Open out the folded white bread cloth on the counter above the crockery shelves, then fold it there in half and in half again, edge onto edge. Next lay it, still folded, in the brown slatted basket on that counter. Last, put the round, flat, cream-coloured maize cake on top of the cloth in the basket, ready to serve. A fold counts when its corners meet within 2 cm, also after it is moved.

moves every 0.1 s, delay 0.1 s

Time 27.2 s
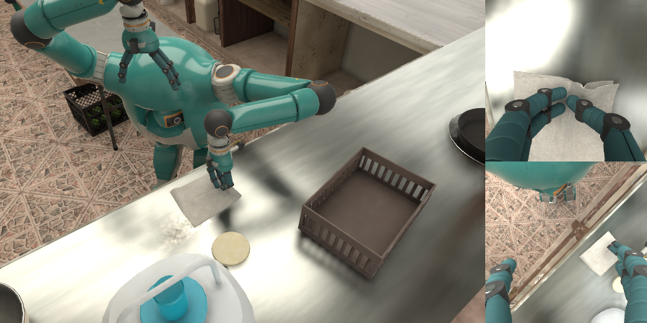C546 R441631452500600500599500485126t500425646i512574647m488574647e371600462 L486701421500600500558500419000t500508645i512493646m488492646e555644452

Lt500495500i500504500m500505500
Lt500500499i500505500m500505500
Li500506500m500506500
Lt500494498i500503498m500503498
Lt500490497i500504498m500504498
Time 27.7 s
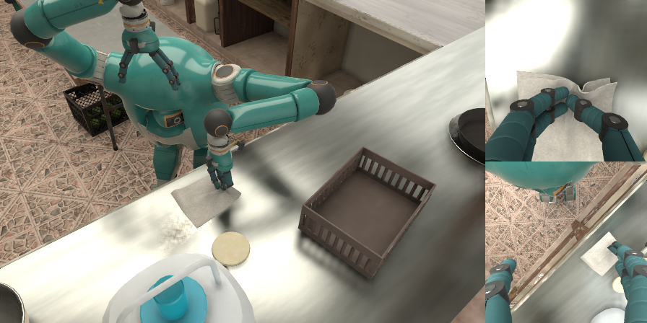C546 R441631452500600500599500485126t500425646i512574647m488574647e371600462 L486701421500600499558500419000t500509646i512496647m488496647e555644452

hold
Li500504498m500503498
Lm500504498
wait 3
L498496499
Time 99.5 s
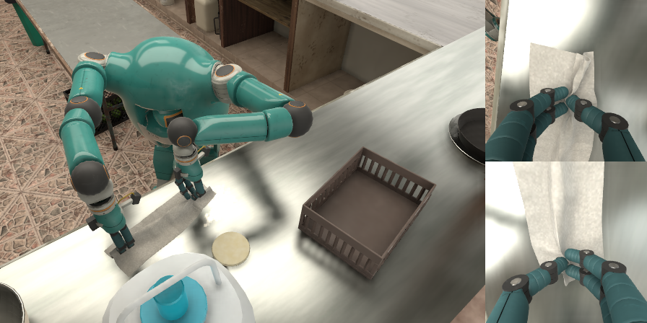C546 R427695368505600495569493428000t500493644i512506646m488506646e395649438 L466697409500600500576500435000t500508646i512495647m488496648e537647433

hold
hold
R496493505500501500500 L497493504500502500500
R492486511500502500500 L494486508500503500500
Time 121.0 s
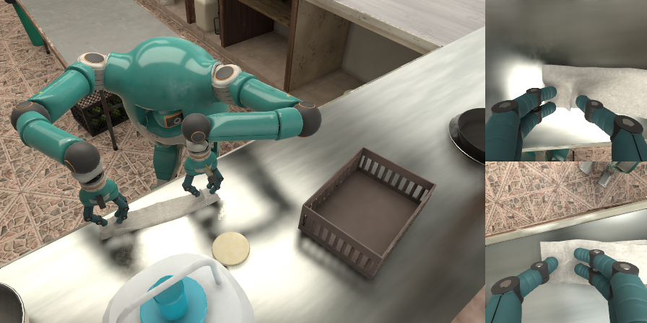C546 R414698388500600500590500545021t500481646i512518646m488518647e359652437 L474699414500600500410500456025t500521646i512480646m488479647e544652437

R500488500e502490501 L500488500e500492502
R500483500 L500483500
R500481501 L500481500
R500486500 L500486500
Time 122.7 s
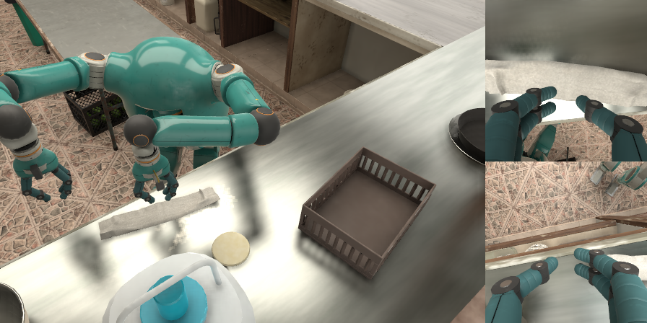C546 R381674392499600500588501547021t500481646i512518646m488518647e338636449 L443688399501600501409501458025t500521646i512480646m488479647e512646422

R451492508501496500500e476496519 L462503481
R470495504e486495514 L462503481
R490498501500499500500 L462504481
R500500500 L463506481
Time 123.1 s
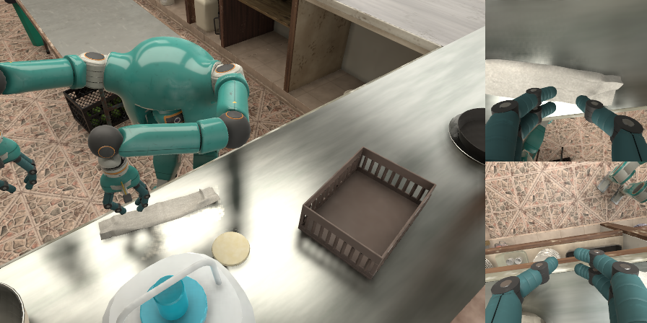C546 R362670395500600500586500552021t500481646i512518646m488518647e327634457 L426689390500600501409500458025t500521646i512480646m488479647e493646419

L466506483
L479503490
hold
L501500499
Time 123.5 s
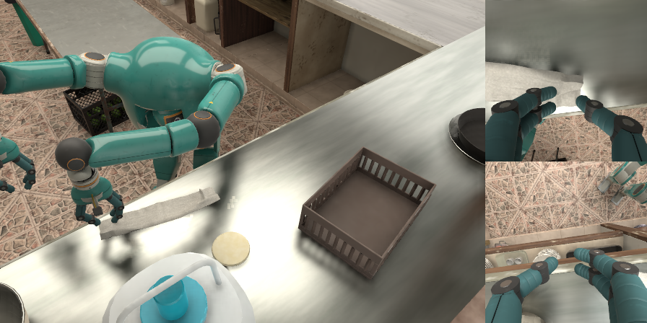C546 R361670395500600500585500552021t500481646i512518646m488518647e327634457 L412691384500600501409501458025t500521646i512480646m488479647e476647420

hold
L499502501
L495508504500500499500
L492515507
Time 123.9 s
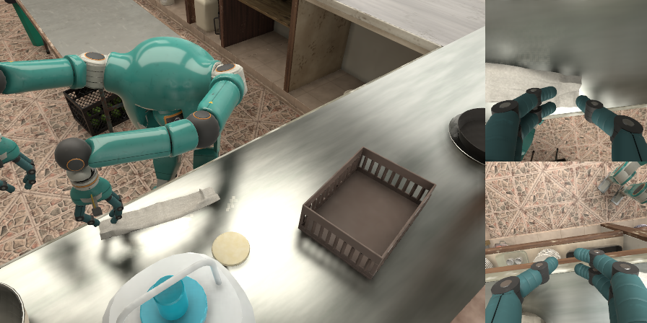C546 R361670395500600500585500552021t500481646i512518646m488518647e327634457 L412692384500600500409500458025t500521646i512480646m488479647e476647420

L493517506501500499500
L497516503
L499515500
L501514500
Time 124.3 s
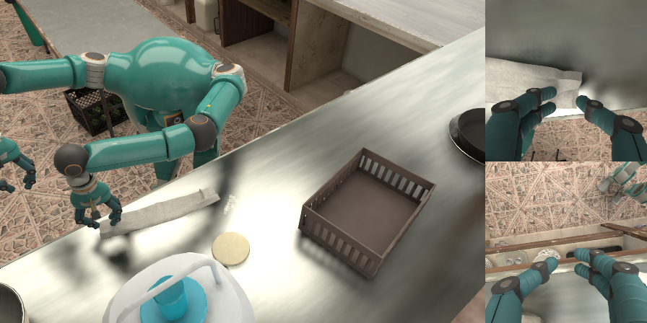C546 R361670395500600500585500552021t500481646i512518646m488518647e327634457 L409698386501600501409502458025t500521646i512480646m488479647e475650420

L500509500
hold
hold
L500502500t500495500i500504500m500504500
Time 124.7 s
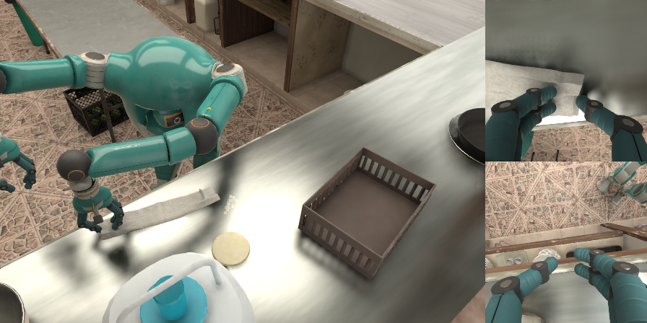C546 R362670395500600500585500552021t500481646i512518646m488518647e327634457 L409702386501600501409502458025t500521646i512480646m488480647e475652419

Lt500494500m500505500
Lt500494500i500504500m500505500
Lt500494499i500504500m500505500
Lt500494499i500504500m500505500
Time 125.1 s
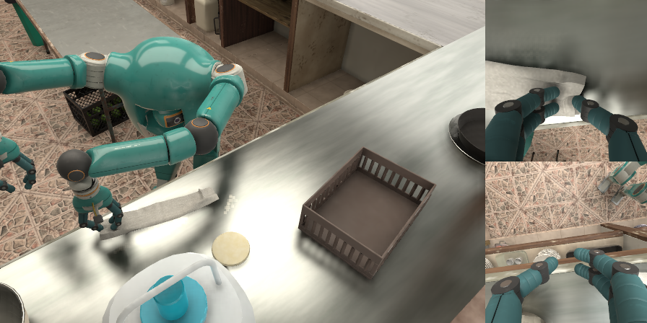C546 R362670395500600500585500552021t500481646i512518646m488518647e327634457 L409702386501600501409502458016t500516646i512484646m488484646e475652419

Lt500495500i500504500m500504500
Lt500496500i500504500m500504500
Lt500496500i500504500m500504500
Lt500495500
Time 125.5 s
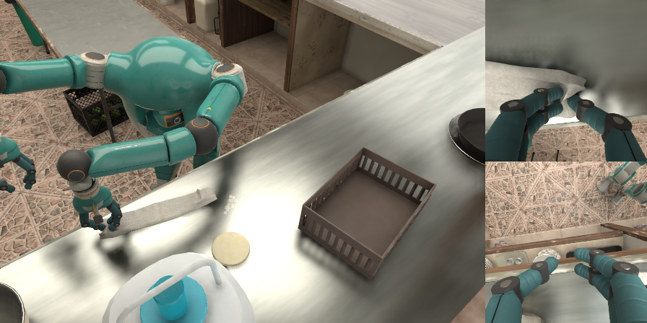C546 R362670395500600500585500552021t500481646i512518646m488518647e327634457 L409702386501600501409502458004t500510646i512489646m488489646e475652419

Lt500495500i500504501m500504501
Lt500494499m500505500
Lt500498499i500505500m500501499
Lt500499499i500506500
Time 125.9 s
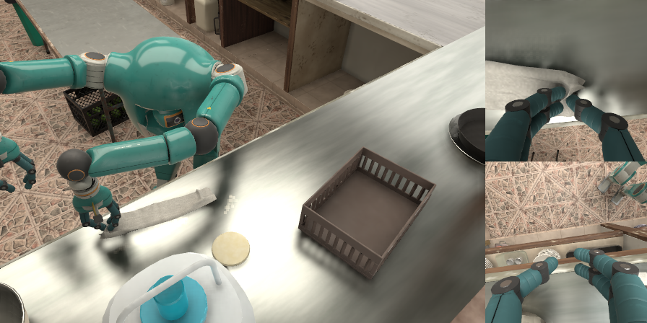C546 R362670395500600500585500552021t500481646i512518646m488518647e327634457 L409701386501600501409502458001t500508647i512492647m488490648e475652419

Li500506499
Lt500497499i500501500
Lt500493497i500502498m500503499
Lt500490496i500505497m500505498
Lm500506498
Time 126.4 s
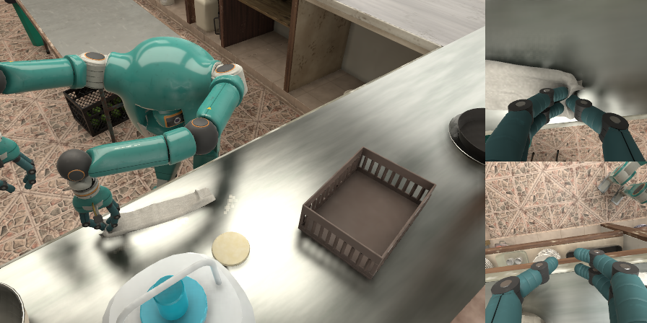C546 R362670395500600500585500552021t500481646i512518646m488518647e327634457 L409702386501600501409502458000t500508646i512494646m488491646e475652419

hold
hold
hold
L502495501
L504488501500500501500
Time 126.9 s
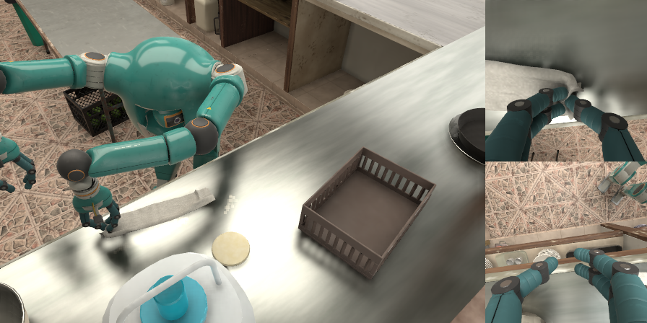C546 R361670395500600500585500552021t500481646i512518646m488518647e327634457 L409701386501600501409502458000t500507646i512494646m488493645e475652419

L504484501
L504484502499500501500
L502490502
hold
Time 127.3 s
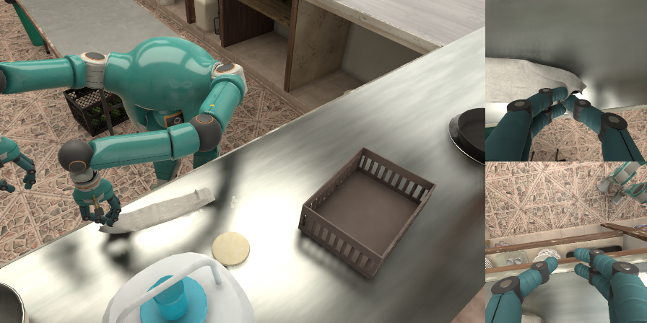C546 R361670395500600500585500552021t500481646i512518646m488518647e327634457 L411695386500600500409500458000t500507646i512494647m488493645e478649419

L500500500
hold
L502498501
L511487505
L522475509
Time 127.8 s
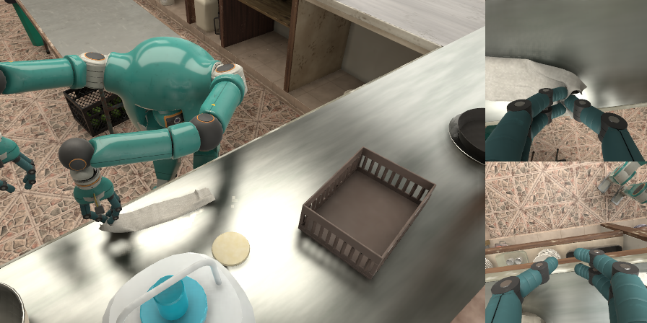C546 R361670395500600500585500552021t500481646i512518646m488518647e327634457 L412694387500600500409500458000t500507646i512494647m488493645e478648419

L529473512
L531476514e534483502
L532480515e536481506
L535483516e537485506
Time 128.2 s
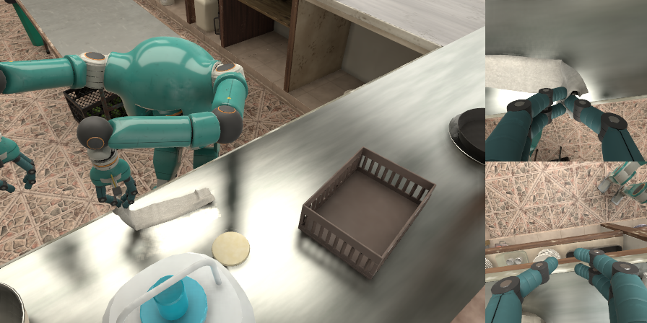C546 R361670395500600500585500552021t500481646i512518646m488518647e327634457 L425683392500600499409499458000t500507646i512494647m488493645e491642420

L536490516
L536496516
L537505516
L537509516
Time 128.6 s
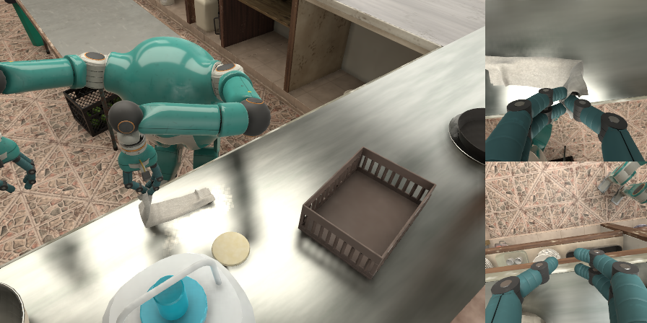C546 R362670395500600500585500552021t500481646i512518646m488518647e327634457 L441679400500600499409499458000t500507646i512494647m488493645e508638423

L536512516
L534515515
L532520514
L530525514
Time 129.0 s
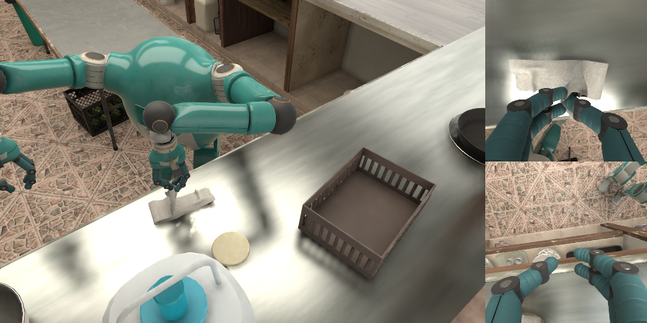C546 R362670395500600500585500552021t500481646i512518646m488518647e327634457 L456685406499600499409499458000t500507646i512494647m488493645e525641428

L529527513
L526525511
L515516507
hold
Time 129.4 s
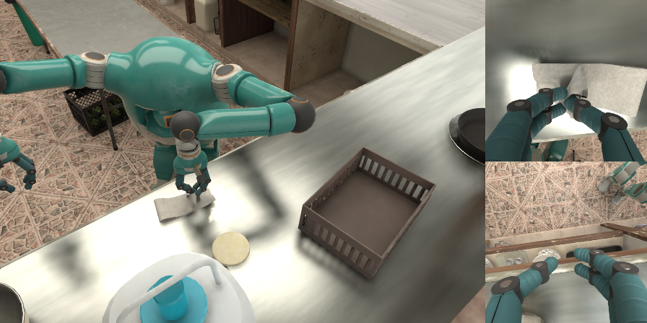C546 R362670395500600500585500552021t500481646i512518646m488518647e327634457 L468696412499600500409499458000t500507646i512494647m488493645e539646434

L500500500
hold
L502500500
L507500501
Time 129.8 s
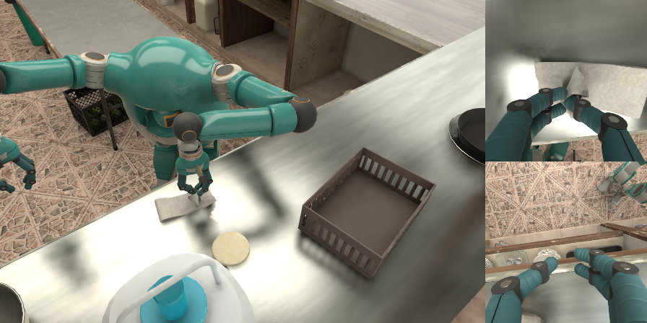C546 R361670395500600500585500552021t500481646i512518646m488518647e327634457 L468697412500600500409500458000t500507646i512494647m488493645e540646435

L512501503
L509501503
hold
hold
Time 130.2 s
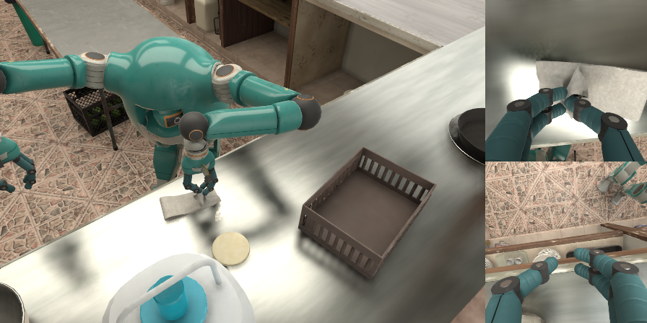C546 R362670395500600500585500552021t500481646i512518646m488518647e327634457 L472697413500600500409500458000t500507646i512494647m488493645e543646438

hold
Lt500495497i500505498m500501499
Lt500503499i500497500m500495501
Lt500513500i500488500m500487501
Lt500516500i500485500m500486501
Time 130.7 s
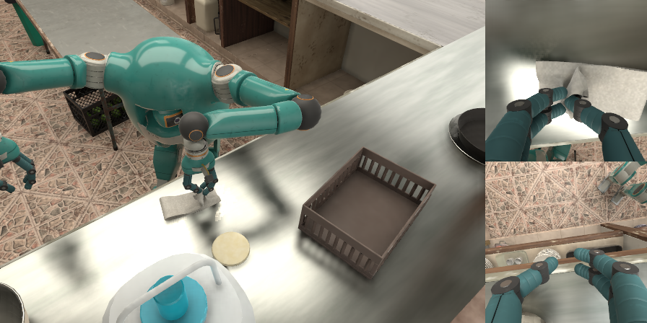C546 R361670395500600500585500552021t500481646i512518646m488518647e327634457 L472697413500600500409500458000t500507645i512494647m488493645e543646438

Li500487500
Lt500506500i500493500
hold
hold
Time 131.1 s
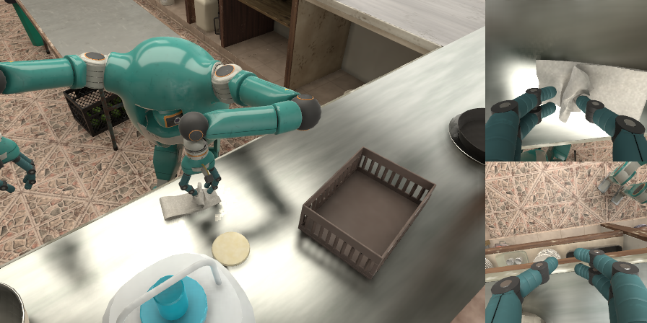C546 R361670395500600500585500552021t500481646i512518646m488518647e327634457 L472697413500600500409500458026t500522645i512479646m488479646e543646438

hold
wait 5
L502495501
L506487503e504492506
L507482503e504489507
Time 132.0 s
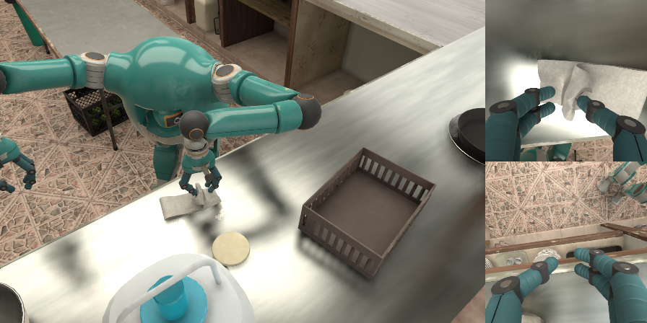C546 R361670394500600500585500552021t500481646i512518646m488518647e327634457 L473695413500600500409500458028t500523645i512478647m488478646e543646438

L506480503
L503484502
L502492500
hold
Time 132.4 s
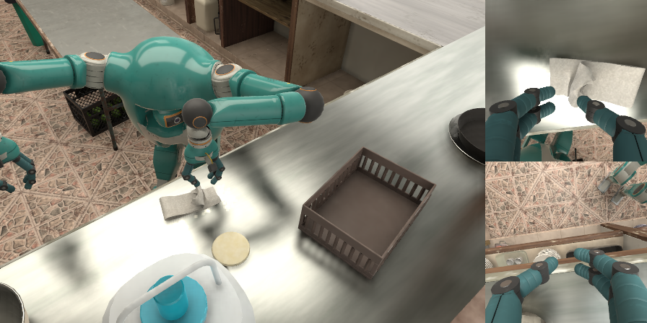C546 R361670395500600500585500552021t500481646i512518646m488518647e327634457 L475688414500600500409500458028t500523645i512478647m488478646e545642440

L500500500
hold
R510502499501496498500t500506500i500495500m500494500 L498500499500497500500t500495500i500505500m500504500
R530506498502489496500 L496501498500491500500
R544509498502485494500t500506500m500494500 L495501497500487500500i500505500m500504500
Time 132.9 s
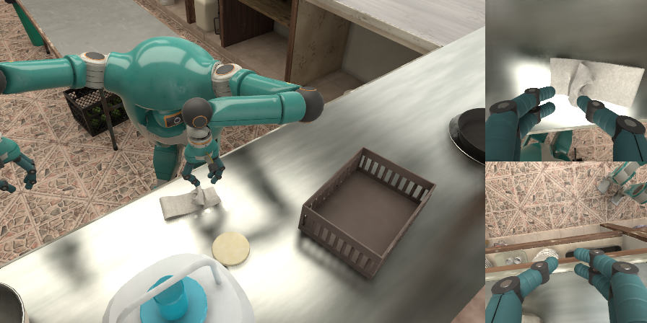C546 R363670394501600501584499554018t500482646i512517646m488517647e328635457 L475688414500600500410500457026t500522645i512479647m488479646e544642440

R546509498502484493500t500504500i500495500m500495500 L495501496500486500500i500502500m500502500
R544508499501483492500t500502499i500499500m500498499e518506485 L495500497500486500500t500492497i500506498m500506498
R542509499501483492500t500508497i500494498m500494498e517505488 L494500497500487500500t500498500i500502500m500501500
R541509499500484493500t500502499i500499499m500498499 L494500497500487500500t500494498i500505499m500504499
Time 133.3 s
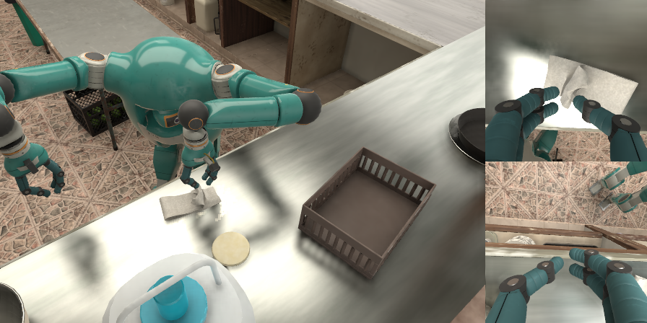C546 R383674394510599505568489573006t500488646i512512647m488511647e336638450 L472688413500600500421500439015t500516645i512484646m488484646e542642439

R540508499500484493500t500505498i500496499m500495499 L495501497500486500500t500503502i500498501m500499501
R538508500500484492500t500507497i500494498m500493498 L495501497500486500500
R536508500499484492500m500494498 L495500497500486500500
R534508501498484493500t500495503i500502502m500504502 L494500497500486500500
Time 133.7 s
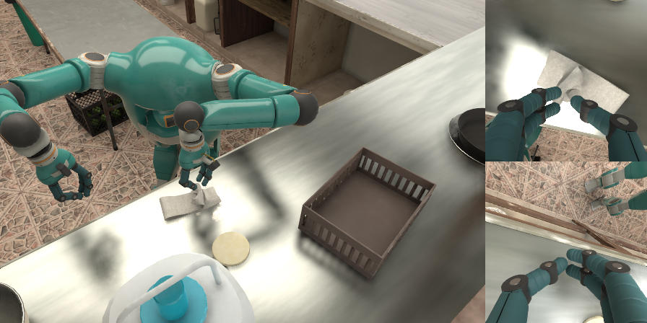C546 R401678394519598509546483587000t500495643i512508645m488505645e344641444 L470688411500600500435500424013t500515645i512485646m488485646e540642437

R533508501498484493500m500505502e516506492 L494501497500487500500t500501500
R532508501498484492500 L495500497500487500500
R530508501497483492500 L495500497500486500500
R529508502497484493500t500499500 L494501497500486500500
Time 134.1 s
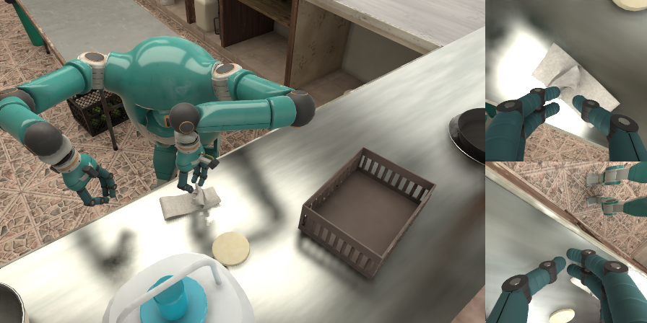C546 R416681394527595512521481596001t500491645i512509647m488509647e351645441 L468688410500600500452500412016t500517646i512484647m488484646e538641435

R529508502497484493500 L494501497500486500500
R528508502496484493500 L495500497500486500500
R526507503496485493500 L495500497500487500500
R525507503496485492500e512507496 L495500497500487499500
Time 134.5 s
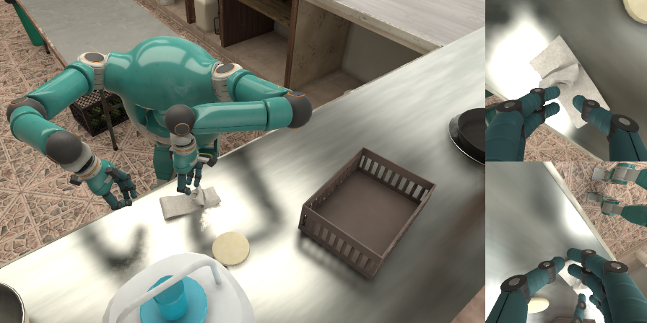C546 R427685395533593515498484599003t500490646i512509647m488509647e358650438 L465689409500600500470500405016t500517646i512484647m488484646e536641434

R524507503495484492500 L495501497500486499500
R522507504495484493500 L495501497500486500500e495497498
R521507504495485493500 L495500497500487501500e496496499
R515506503495488494500 L495500498500490500500
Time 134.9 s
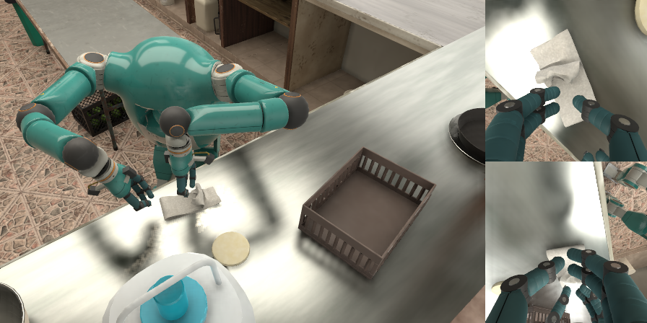C546 R440688397540590518470494595003t500490646i512509647m488509647e363653436 L463689407500600500493500400016t500517646i512484647m488484646e533640432

R507502501 L497500499500495500500
hold
hold
hold
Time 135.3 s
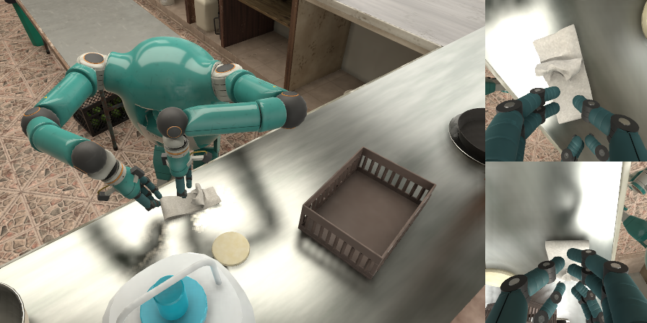C546 R444689398543588519460500591003t500490646i512509647m488509647e365656436 L461689407500600500503500400016t500517646i512484647m488484646e532640432

R508507504 L501505500
R515514508 L502509500
R516516508 L502512500
R513514505 L501512500
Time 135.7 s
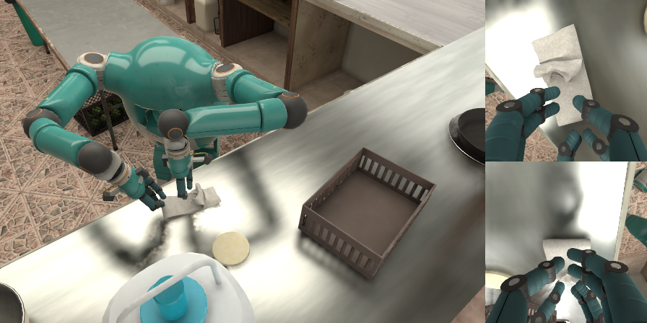C546 R447692399543588519460500592003t500490646i512509647m488509647e366657436 L462691407500600500503500400016t500517646i512484647m488484646e533641432

R508512503 L500512500
R506510503 L500512500
R504510502 L500513500
R501509501 L500511500
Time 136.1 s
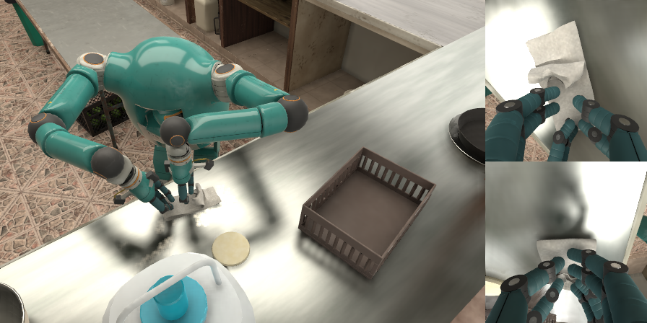C546 R451698401543588519460500592003t500490646i512509647m488509647e368660435 L462696407500600500503500400016t500517646i512484647m488484646e533643432

L500507500
hold
R500503499
Ri500502501
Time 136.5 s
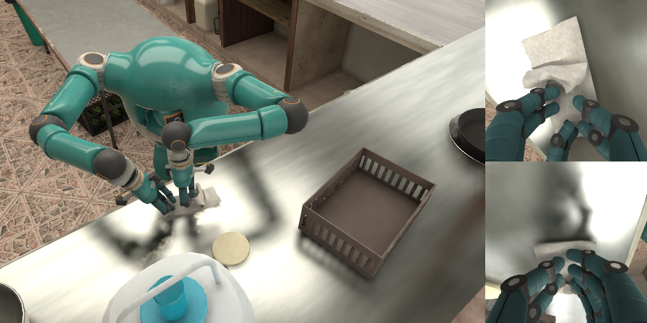C546 R452699402543588519460500592002t500490646i512508646m488509647e368662435 L462699407500600500502500400016t500517646i512484647m488484646e534644431

hold
Ri500503501 L501500500
L507501503
Ri500503502 L514502506
Ri500503502 L517501507
L517500507
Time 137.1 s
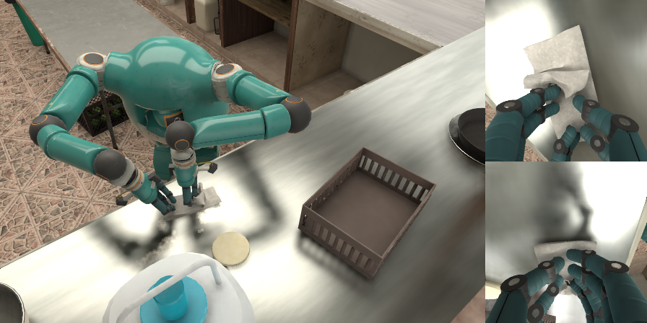C546 R452699402543588519460500592002t500490646i512508646m488509647e368662435 L465700408500600500502500400016t500517646i512484647m488484646e537644433

Ri500504502 L517500507
L518500507
L518499507
L517499507
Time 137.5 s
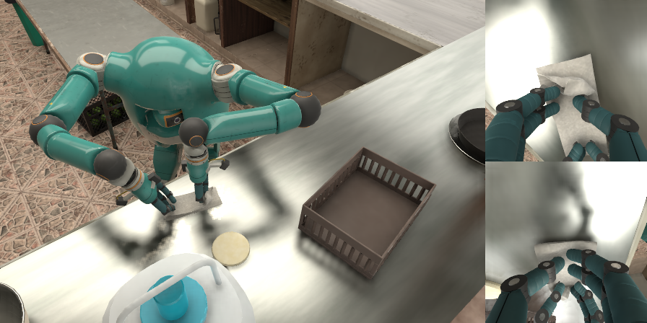C546 R452699402543588519460500592002t500490646i512509646m488509647e368662435 L473700412500600500502500400016t500517646i512484647m488484646e543644439

Ri500505503 L517498507
L516496508
L515492507
L513488505
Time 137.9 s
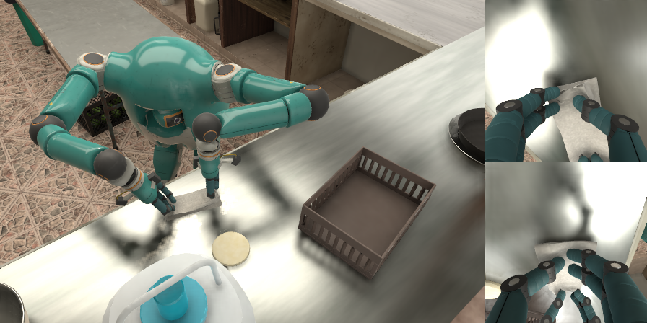C546 R452699402543588519460500592003t500490646i512509646m488509647e368661435 L480699415500600500502500400016t500517646i512484647m488484646e550643445

L509480504
Ri500505502 L506474503
L503482501e500492504
Ri500506502e499498500
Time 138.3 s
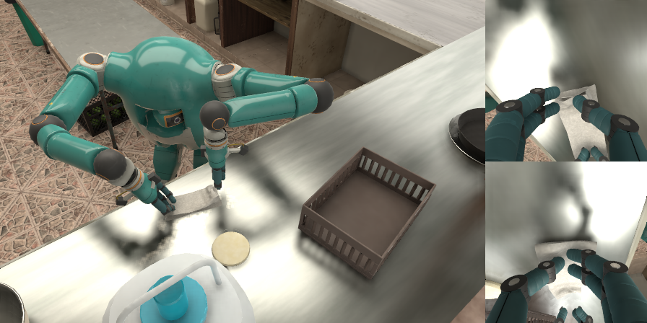C546 R452699402543588519460500592003t500490646i512509647m488509647e368661435 L485690417500600500502500400016t500517646i512484647m488484646e552641449

hold
hold
hold
hold
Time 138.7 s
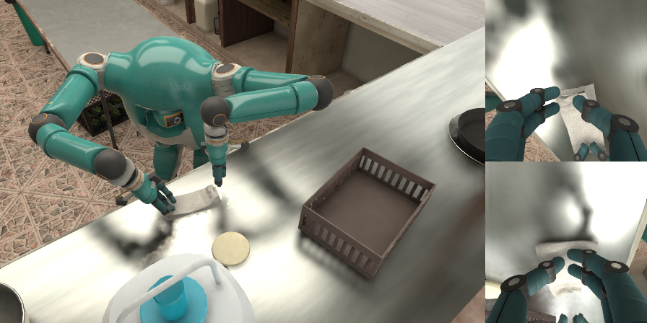C546 R452699401543588519460500592003t500490646i512509646m488509647e368660435 L485689417500600500503500400016t500517646i512484647m488484646e552639450

L497500499500492500500t500507500i500492500m500492500
L495500498500485500500
L494501497500483500500t500506500i500494500
L494502497500484500500
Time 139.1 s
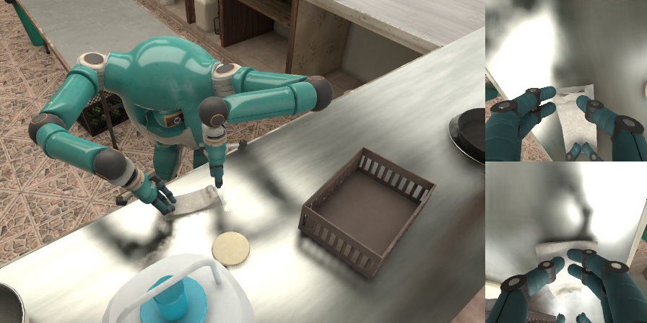C546 R452699401543588519460500592003t500490646i512509646m488509647e368660435 L484689416500600500517500401028t500523646i512478647m488478646e552639449

L495503497500485500500
L495503497500487500500
L496504498500488500500
L496504498500489500500
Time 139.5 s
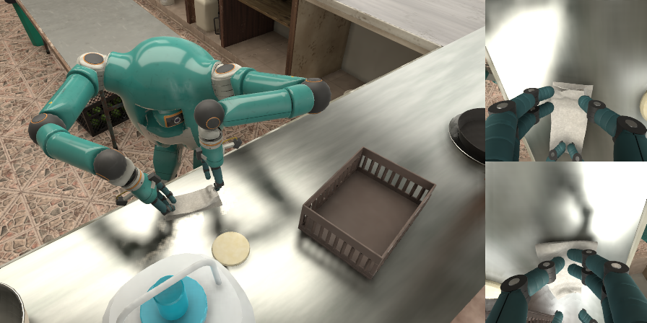C546 R452699401543588519460500592003t500490646i512509646m488509647e368661435 L481690415500600500538500407031t500525646i512477647m488477646e550640447

L497505497500491500500
R499502500 L498506497500492500500
R497492499 L498510498500492500500
R494481497 L498513498500493500500
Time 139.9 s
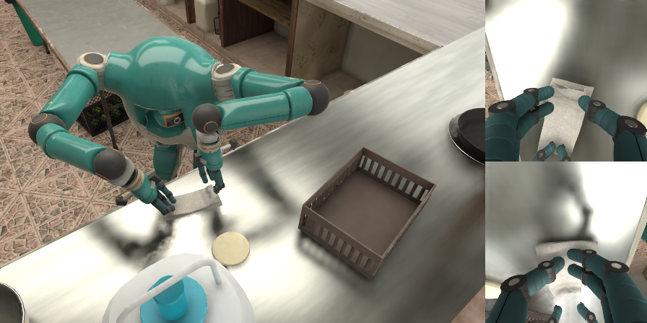C546 R452699401543588519460500592003t500490646i512510647m488509647e368660435 L480693414500600500551500414031t500525646i512477647m488477646e549640445

R491476496i500501501 L499514497
R487477495i500497499 L500515497500499500500
R480479494500501502500i500496498 L501513497
R473482493500503505500 L501510497
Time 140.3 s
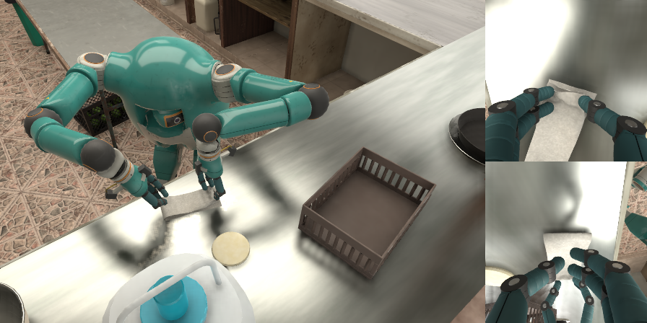C546 R447689399543589519460500592004t500490645i512512648m488509647e367656436 L480699413500600500555500416031t500525646i512477647m488477646e549642444

R464483493500506508500i500498499e484482505 L501506498
R456485493500509510500e480480506
R450486493500510511500e476484508 L500494500
R448487493499510511500e477485509 L498485499500501500500e498493501
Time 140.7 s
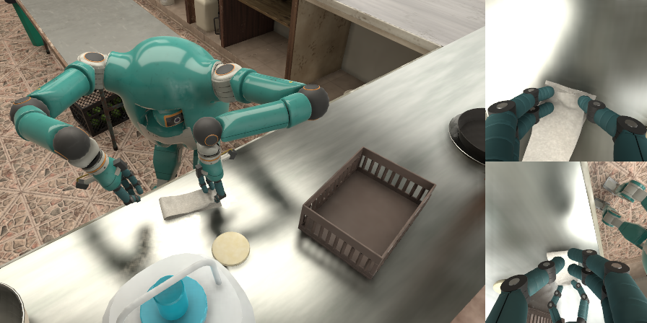C546 R432683397534593515468496595003t500490645i512510647m488509647e360649438 L480701413500600500555500416030t500524645i512477647m488477646e549643444

R449488495499510511500e476487510 L492477498500508500500
R451487497499510510500e477486511 L487474497500514500500
R451491498499510509500e477490511 L491484498500510500500
R451490498499509508500e478490511 L496494498500503500500
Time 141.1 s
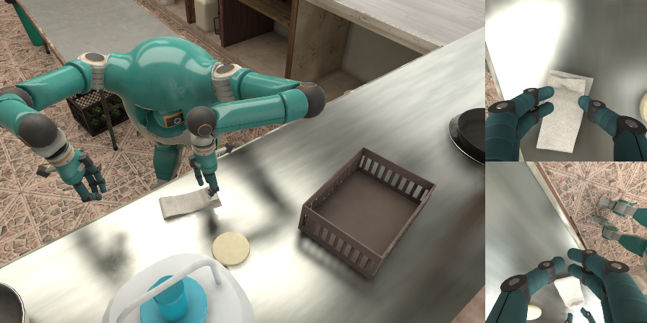C546 R410678394521597509484494599003t500490645i512510647m488509647e349643442 L477692412500600500545500411031t500524646i512477647m488477646e546640442

R451492499499510508500e477492513
R450492500498510508500e477491514
R449492501498510508500e477488517
R448492502498511507500e477486519
